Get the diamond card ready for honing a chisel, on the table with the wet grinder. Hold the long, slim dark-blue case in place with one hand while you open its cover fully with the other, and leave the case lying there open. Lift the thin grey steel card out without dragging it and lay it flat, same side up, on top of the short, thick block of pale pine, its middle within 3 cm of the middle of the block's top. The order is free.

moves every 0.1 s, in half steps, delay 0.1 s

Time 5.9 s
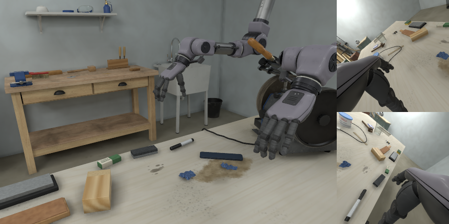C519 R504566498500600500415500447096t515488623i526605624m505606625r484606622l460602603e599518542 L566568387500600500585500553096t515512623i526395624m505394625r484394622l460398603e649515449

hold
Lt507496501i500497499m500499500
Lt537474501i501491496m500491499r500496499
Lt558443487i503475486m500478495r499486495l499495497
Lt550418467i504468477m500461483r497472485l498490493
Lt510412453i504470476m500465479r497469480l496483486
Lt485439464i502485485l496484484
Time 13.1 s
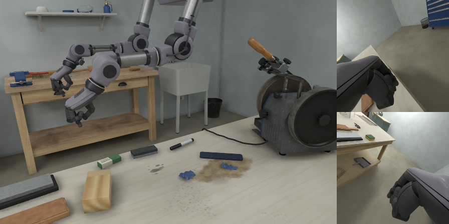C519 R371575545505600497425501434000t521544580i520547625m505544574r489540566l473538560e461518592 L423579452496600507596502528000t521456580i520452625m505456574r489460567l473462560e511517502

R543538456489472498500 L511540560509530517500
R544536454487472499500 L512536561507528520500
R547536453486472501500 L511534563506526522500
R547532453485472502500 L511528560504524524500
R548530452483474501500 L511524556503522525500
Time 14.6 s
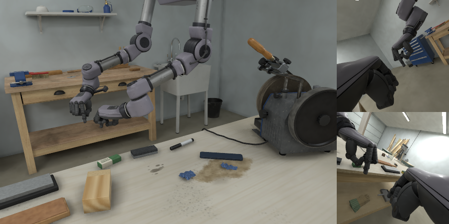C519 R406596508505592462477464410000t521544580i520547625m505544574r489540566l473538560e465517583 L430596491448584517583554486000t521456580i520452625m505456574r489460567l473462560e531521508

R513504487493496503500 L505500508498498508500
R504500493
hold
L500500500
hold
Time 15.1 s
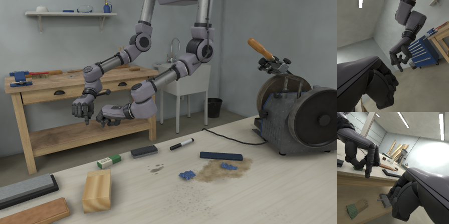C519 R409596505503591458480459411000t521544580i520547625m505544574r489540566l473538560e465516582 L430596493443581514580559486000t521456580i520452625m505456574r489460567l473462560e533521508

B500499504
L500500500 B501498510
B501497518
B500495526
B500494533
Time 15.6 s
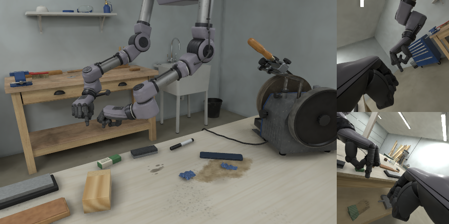C519 R410596501505591458484459410000t521544580i520547625m505544574r489540566l473538560e464516581 L432596490442581512580559489000t521456580i520452625m505456574r489460567l473462560e534521509

B501493539
B501493546
B501492551
B501490557
B502489564
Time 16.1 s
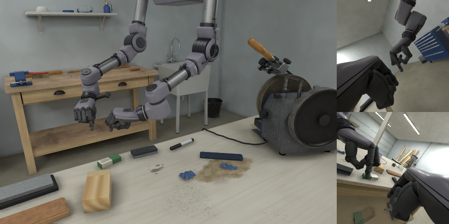C519 R420596487512591459499459409000t521544580i520547625m505544574r489540566l473538560e459516575 L444596479441581502581559503000t521456580i520452625m505456574r489460567l473462560e540521515

B502489567
B502488572
B502488574
B502487577
B502487580
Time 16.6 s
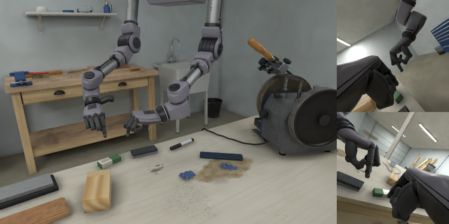C519 R436596470522591464521459411000t521544580i520547625m505544574r489540566l473538560e453516563 L461596468442581488578559522000t521456580i520452625m505456574r489460567l473462560e547521527

B502486583
B502486582
B502486584
B502487583
B503487583
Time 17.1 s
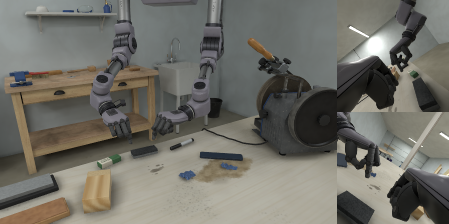C519 R466596453533591473550459424000t521544580i520547625m505544574r489540566l473538560e451516549 L490596460450581469566559547000t521456580i520452625m505456574r489460567l473462560e551521543

B502487579
B502487576
R499500502 B502487574
B502488571
B501489565
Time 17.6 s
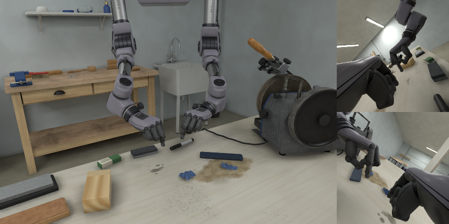C519 R496596447539591484570459441000t521544580i520547625m505544574r489540566l473538560e453516534 L516596461461581456549559564000t521456580i520452625m505456574r489460567l473462560e550521558

B501490561
B501491556
B502492551
B501493544
B501493538
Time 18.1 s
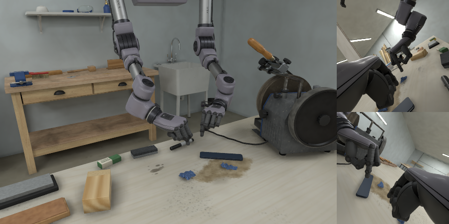C519 R515596449542591492580459456000t521544580i520547625m505544574r489540566l473538560e457516524 L533596466470581449535559573000t521456580i520452625m505456574r489460567l473462560e546521569

B500494531
B500496523
B500498516
B501499508
hold
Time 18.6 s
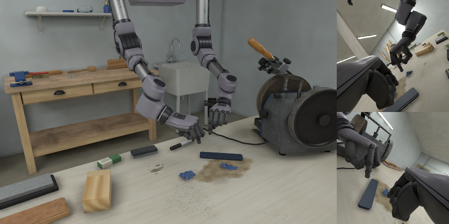C519 R526596451542591496585459466000t521544580i520547625m505544574r489540566l473538560e459516520 L542596470476581446527559576000t521456580i520452625m505456574r489460567l473462560e543521574

hold
hold
hold
hold
R500504500 L500504500
R500518500e500518500 L500518500e500518500
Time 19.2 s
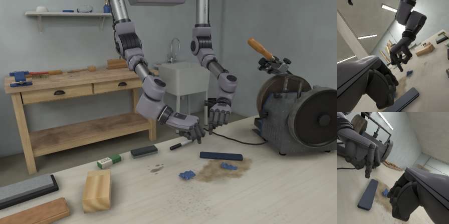C519 R526596451542591496585459466000t521544580i520547625m505544574r489540566l473538560e460516519 L542596470476581446527559576000t521456580i520452625m505456574r489460567l473462560e543521574

R500534500e500536500 L500534500e500536500
R500544500e501542498 L499544502e501542498
R500544500e499540497 L500544500e501540498
R501536498e500544504 L501536498e498542503
R500518500e500528507 L500518500e497526505
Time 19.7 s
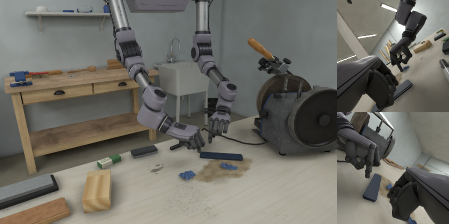C519 R526606451542591497585459466000t521544580i520547625m505544574r489540566l473538560e460524518 L542606470476581446527559576000t521456580i520452625m505456574r489460567l473462560e544529574

hold
hold
hold
hold
R527512505500496500500 L505514499500496500500
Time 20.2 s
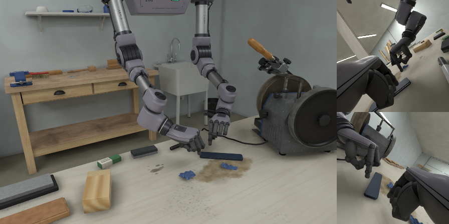C519 R526608451542591496585459466000t521544580i520547625m505544574r489540566l473538560e460528519 L542607470476581446527559576000t521456580i520452625m505456574r489460567l473462560e543533574

R552524506500494500500 L507526497500494500500
R555526502 L503530495500496500500
R535524504499498502500 L492528493
R515518507 L490520494
R506510506 L496512495
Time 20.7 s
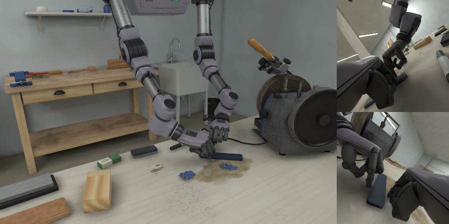C519 R536613452542591497586459468000t521544580i520547625m505544574r489540566l473538560e467522508 L542613469478581445524559577000t521456580i520452625m505456574r489460567l473462560e546532569

L500506496
R500502504 L499502495
hold
L499498497
R501500503 L500494500
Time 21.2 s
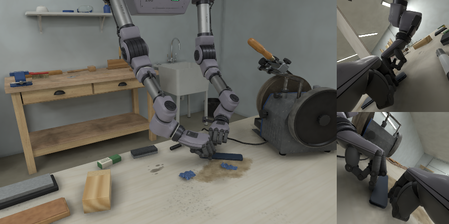C519 R537614453542591497586459469000t521544580i520547625m505544574r489540566l473538560e467521506 L541614468478581445525559577000t521456580i520454624m505456574r489460567l473462560e547532566

L500492500i500499500
L498490499
L499488497
L499488497i500496502
R501502503 L499486495
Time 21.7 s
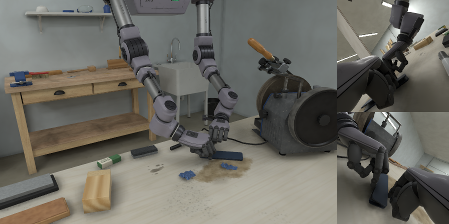C519 R537614453542591497586459469000t521544580i520547625m505544574r489540566l473538560e468521506 L541612467478581445525559577000t521456580i520454623m505456574r489460567l473462560e546532568

L499484490i500497501
R501500503 L498484487500498500500i500499500
Ri500499500 L497486486
R496500502500502500500 L497488489
R473494495494512494500 L498494492i500499501
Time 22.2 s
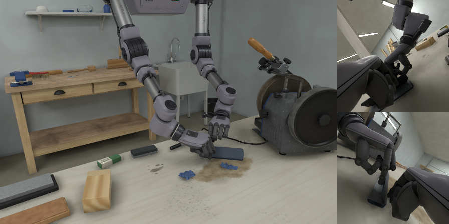C519 R537614454542591498586459468000t521544580i520547625m505544574r489540566l473538560e468521507 L541608465478581445524559577000t521456580i520454624m505456574r489460567l473462560e543532569

R450488494489522487500 L499498497
R445488507488524486500
R457490517488520488500i500501500
R463492522490518489500
R465494523490518489500
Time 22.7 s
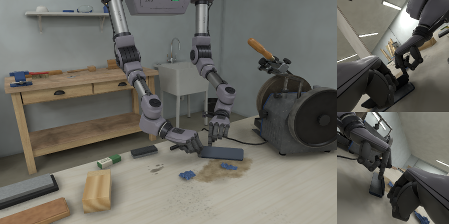C519 R526611455549585482575448458000t521544580i520547624m505544574r489540566l473538560e457529524 L541607464478581445524559577000t521456580i520452625m505456574r489460567l473462560e542532569

R478498524490516489500
R496502526492516490500
R506504525492518490500
R510506527490518489500
R518506520492516490500
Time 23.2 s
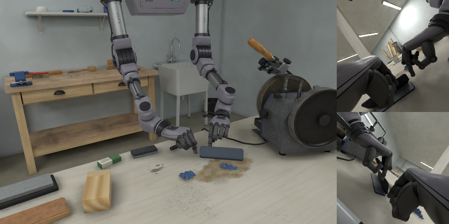C519 R524611461552579467562438452000t521544580i520547624m505544574r489540566l473538560e452532535 L541607464478581445524559577000t521456580i520452625m505456574r489460567l473462560e542532569

R526506511492514490500
R525504501494510494500
R514506497
R508510498
R505512499
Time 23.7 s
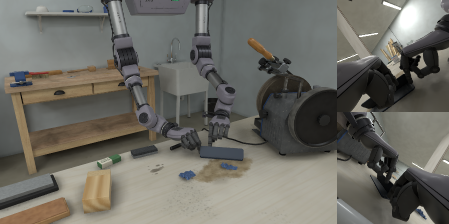C519 R529613463552574458555433449000t521544580i520547624m505544574r489540566l473538560e454531531 L541607464478581445524559577000t521456580i520452625m505456574r489460567l473462560e542532569

R503508499i500503502 L499498497
R499506502i500503501 L500498493
Ri500500501 L497496489
Ri500495498 L498492485503500499500
Ri500494498 L497490482
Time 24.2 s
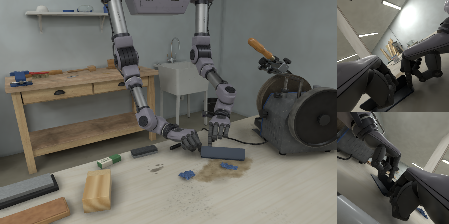C519 R529614462553574458554433449000t521544580i521551626m505544574r489540566l473538560e455530527 L540606462478581445524559577000t521456580i520453625m505456574r489460567l473462560e542532568

L497492477503500499500
Ri499493498 L496496476
L494500475504500498500
Ri499494498 L497506475
L499508471504500498500
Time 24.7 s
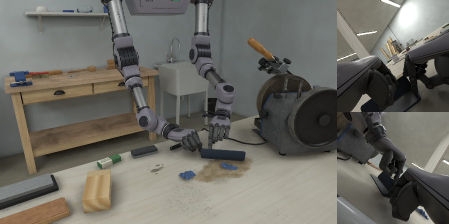C519 R529614462553574458554433450000t521544580i521549625m505544574r489540566l473538560e455530527 L539605456479583448525556579000t521456580i520453625m505456574r489460567l473462560e541531563

Ri499493497 L504512474
L504516477503500499500
L506520483505500499500
L505520487
L504518493
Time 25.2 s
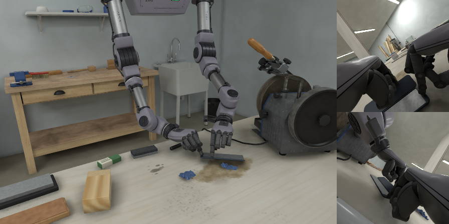C519 R530614462553574458554433450000t521544580i520545624m505544574r489540566l473538560e455530527 L541609449480585450525553581000t521456580i520453625m505456574r489460567l473462560e545529552

Ri500497499 L505514496
L501512498
L500508500504500500500
L507492504511496497500
L520476510518490497500
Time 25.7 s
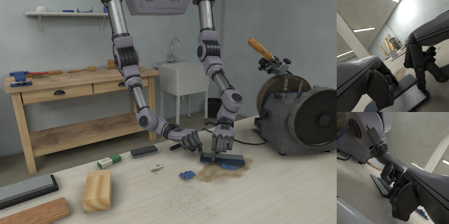C519 R530614462553574458554433450000t521544580i520547624m505544574r489540566l473538560e455530527 L542612448480586452525551582000t521456580i520452625m505456574r489460567l473462560e548526546

R497502505 L538474511522484494500i500501500
R498496503i500496498 L554486511523480493500
R498494503502490504500 L562494514523480493500
R497496501502478508500i500498499 L561496515523480493500
R497496493503472511500i500501500 L560498513523480493500
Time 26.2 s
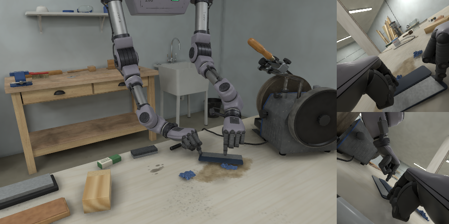C519 R529613463553575462558434452000t521543580i520544623m505544574r489540566l473538560e454531530 L555608452490594469514532594000t521456580i520454624m505456574r489460567l473462560e540529554

R497498493503470511500i500503501 L562500514526482492500
R498498496503472511500i500504502 L562500514526482492500
R498498496503472514500 L562498514525480494500
R498498496503470514500i500502501 L542498511517486494500
R499498495504470512500 L520500505
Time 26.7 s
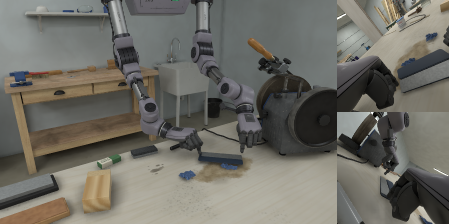C519 R528613463553582479576443469000t521544580i520547625m505544574r489540566l473538560e455531529 L571608457499599490499510599000t521456580i520454624m505456574r489460567l473462560e542528552

R498500496502480508500
L500500500
R501500503502498501500
hold
R500500500
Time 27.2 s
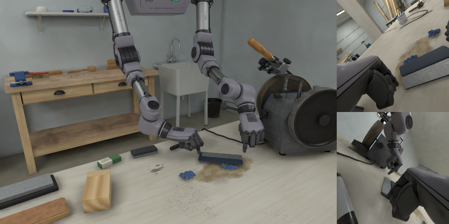C519 R528613462551585487582447478000t521544580i520547624m505544574r489540566l473538560e457530524 L572608457500600491498509600000t521456580i520454624m505456574r489460567l473462560e542528552

hold
R501500503500504500500 L499508497500504500500
R503502507500508500500 L499520495500508500500
R503504507 L498522496500506500500
R501504503 L498516499
R499506502500502500500 L497510501
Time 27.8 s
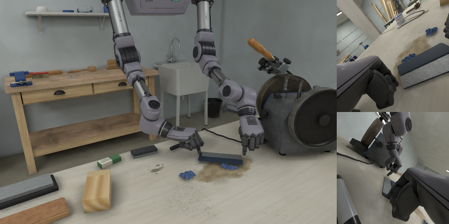C519 R528613463551585485581447475000t521544580i520547624m505544574r489540566l473538560e457530527 L572612457500600491502509600000t521456580i520454624m505456574r489460567l473462560e544527549

R502506501 L500508500
R502506501 L499506502
L498504499
R502506501 L496504502
R504506500 L495500501
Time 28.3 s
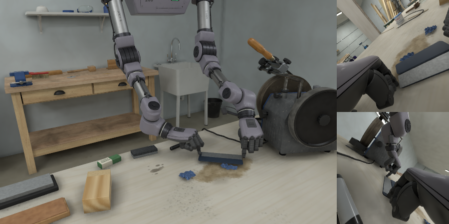C519 R528614463551585484581447474000t521544580i520546624m505544574r489540566l473538560e457530526 L571614457500600491502509600000t521456580i520454624m505456574r489460567l473462560e544527548

R504506500 L493500503
R504506500i500502501
Ri500503501 L495502501i500498501
R503508502i500504501
hold
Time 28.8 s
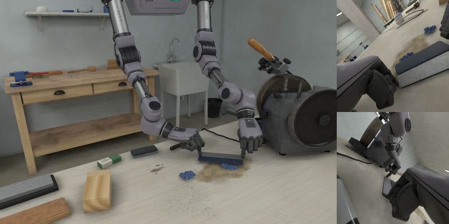C519 R529614463551585485581447474000t521544580i520545624m505544574r489540566l473538560e457530525 L571614457501600491502509600000t521456580i520454624m505456574r489460567l473462560e544527548

R501508503499500502500i500502501
Ri500504502
Ri500503501
Ri500505502
R501504503i500504502 L493498503
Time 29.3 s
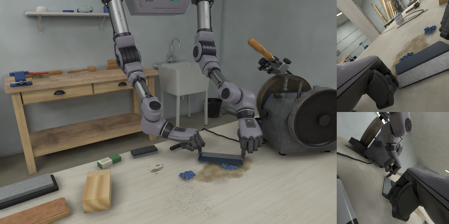C519 R530614463551585484581447475000t521544580i520545624m505544574r489540566l473538560e457530525 L571614457501600491502509600000t521456580i520453624m505456574r489460567l473462560e544527548

R501500503i500505502 L493494503
R502494504 L495488504
R503486507 L496484507
R500486523 L496486523
R499490544i501506502 L493494547i500501500
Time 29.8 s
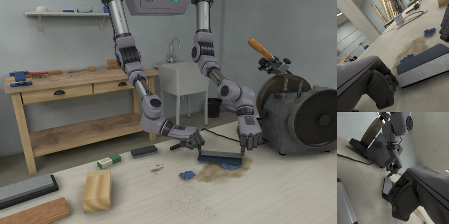C519 R529612464550585484581447475000t521544580i520545624m505544574r489540566l473538560e457530528 L570611458501600491502509600000t521456580i521451625m505456574r489460567l473462560e542528550

R496500561 L493504563i500502499
R498508566i501507502 L492510568
R498514550 L493514551
R499516529 L495518532
R501510510 L498514511
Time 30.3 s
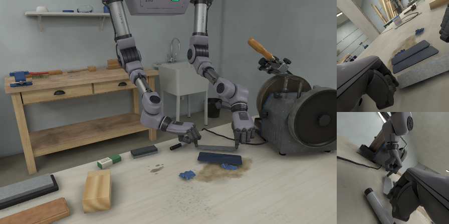C519 R528614479550585484581448475000t521544580i520545624m505544574r489540566l473538560e456531543 L569612472501600491502509600000t521456580i520455624m505456574r489460567l473462560e538531565

R499504502i501508503 L502508501
R493502503 L505500499i500498501
R488498504i501509503 L513494498
R486484503i500505502 L515482498
R485468502i500499500 L515470498
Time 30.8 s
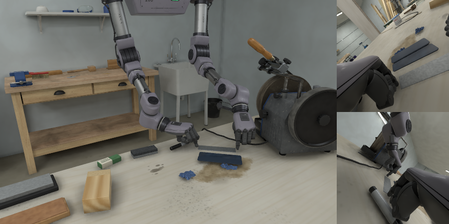C519 R526614480550585484581447475000t521544580i521553626m505544574r489540566l473538560e455532544 L571613473500600491502509600000t521456580i520454624m505456574r489460567l473462560e540532565

R469460505i500494498 L505462526
R449456507 L491456565
R436458510 L482458589
R430456507 L480456593
R431454506i500499500 L482456592
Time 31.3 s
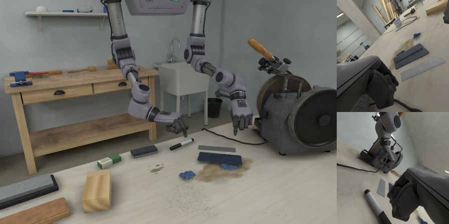C519 R514602482550585484581447475000t521544580i520548625m505544574r489540566l473538560e447531555 L570601487500600491502509600000t521456580i520453624m505456574r489460567l473462560e535532579

R435454508 L483456590
R454468507 L487468564
L494488526
hold
R502500497 L503500499
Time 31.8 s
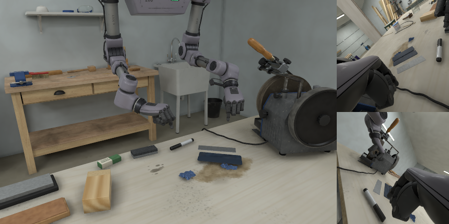C519 R502594483550585484581447475000t521544580i520547625m505544574r489540566l473538560e435530562 L566594502500600491502509600000t521456580i520453624m505456574r489460567l473462560e529529598

hold
L500500500
R500500500 Lt500500501i500499501
Lt499500511i501488503
Lt498510531i503469505
Lt495536542i504457503
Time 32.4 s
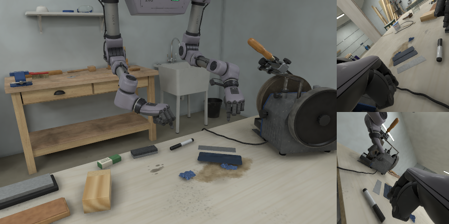C519 R502594483550585484581447475000t521544580i520547625m505544574r489540566l473538560e435530562 L567594502500600491502509600000t521456583i521451625m505456574r489460567l473462560e529529598

Lt495553530i504458499
Lt496545512i503468495
Lt499523500
Lt500509498
hold
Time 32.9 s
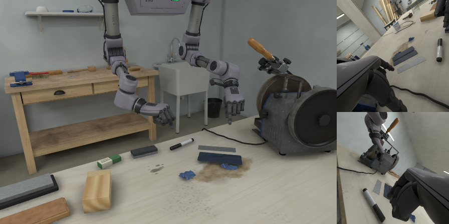C519 R502594483550585484581447475000t521544580i520547625m505544574r489540566l473538560e435530562 L567594502500600491502509600068t515509624i526397625m505456574r489460567l473462560e529529598

hold
B501498500
B506491500
B513478500
B521465500
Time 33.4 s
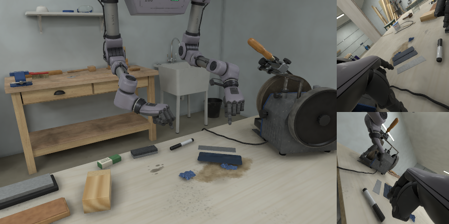C519 R501595482551585484581447474000t521544580i520547625m505544574r489540566l473538560e434530561 L566594502500600491502509600072t515512623i526395625m505456574r489460567l473462560e528529597

B526457500
B529454500
B528454500
B525460500
B518471500
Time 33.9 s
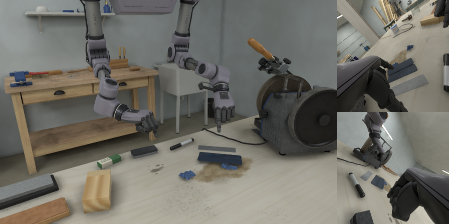C519 R485594460550585484581447475000t521544580i520547625m505544574r489540566l473538560e418530540 L549594480500600491502509600072t515512623i526395625m505456574r489460567l473462560e512529576

B510483500
hold
hold
hold
hold
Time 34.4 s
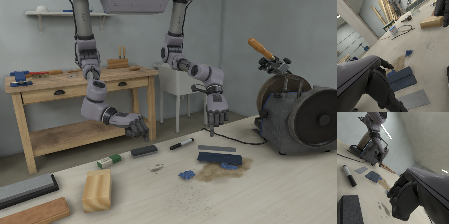C519 R478594453550585484581447475000t521544580i520547625m505544574r489540566l473538560e412530532 L543594472500600491502509600072t515512623i526395625m505456574r489460567l473462560e506529568

hold
hold
L503506502t500493502i500501501
L505514503503502499500t500490501i500505501
L509516505t500487501i499508501
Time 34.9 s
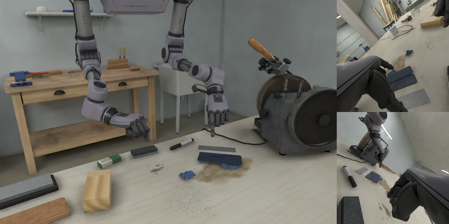C519 R479594453550585484581447475000t521544580i520547625m505544574r489540566l473538560e412530532 L543594473500600491502509600072t515512623i526395625m505456574r489460567l473462560e506529568

L509516505503502499500t500488498i499509500
L507516504503504499500t500489493i499510500
L508516502502504501500t500489489i499510496
L507514504503502502500t500490486i499510491
L507514504504502500500t500491490i499510487
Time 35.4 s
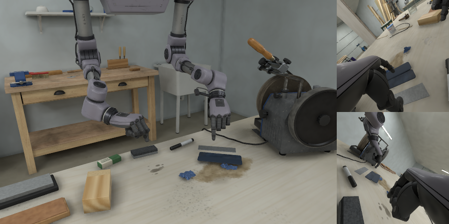C519 R479594453550585484581447475000t521544580i520547625m505544574r489540566l473538560e412530532 L545599474500600494505506600042t515491618i524411625m505456574r489460567l473462560e510530568

L507516504t500496495i500509488
L507516504503502499500t500497499i500504494
L507516504503502499500i500504497
L507516504503502499500t500497499i500501500r500500499
L507516504503502499500t500493499i500505499m500500498r500500498l500500498
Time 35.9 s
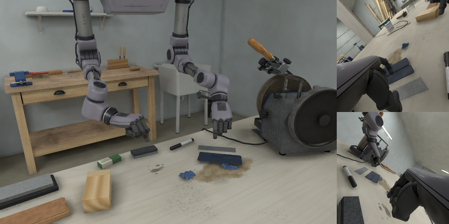C519 R479594453550585484581447475000t521544580i520547625m505544574r489540566l473538560e412530532 L547603475500600497506503600028t516482609i524423610m505456574r489460567l473462560e513531567

L509514505503502499500t499500500i500502500m500500499r500501500l500500499
L507516504502502501500t500502501m500500501r500500501l500500501
L507514504502502501500m500500501r500500501l500500501
L503508502503502499500
hold
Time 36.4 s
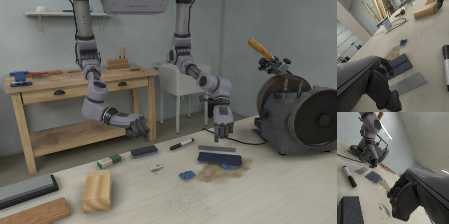C519 R479594453550585484581447475000t521544580i520547625m505544574r489540566l473538560e412530532 L549607476500600499508501600025t515481609i523427610m505456574r489460566l473463560e516531566

hold
hold
L500524500
L500546500
L500544500
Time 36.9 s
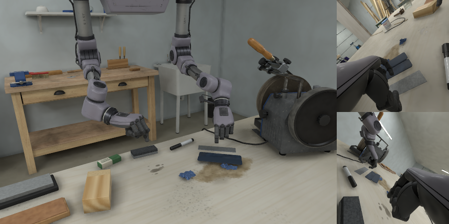C519 R479594453550585484581447475000t521544580i520547625m505544574r489540566l473538560e412530532 L549609476500600500509500600025t516481609i523426610m505456574r489460566l473462559e516531565

L500530500
L500522500
L500514500
hold
hold
